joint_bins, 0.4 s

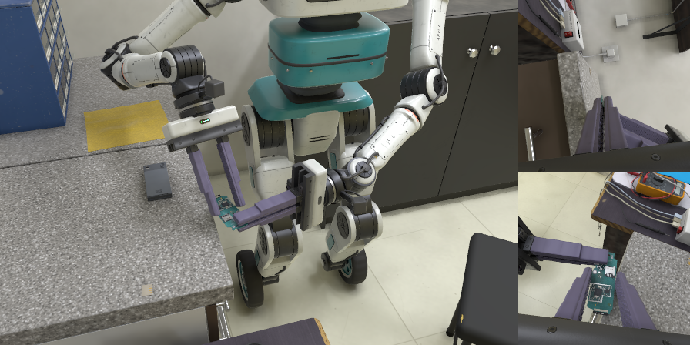R joints -11 53 13 129 -127 77 10, 440 -347 49, 56 15 -82, 26 -97 0, 38. L joints 39 -12 -67 49 -27 22 -34, 476 -328 35, 26 -97 0, 0 0 100, 4. Torso joints 341. Camera 1064 -457 581, -78 21 -59, 27 96 -1

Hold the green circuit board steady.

128 128 128 128 127 128 128 112 128 128 128 128 128 128 128 0 128
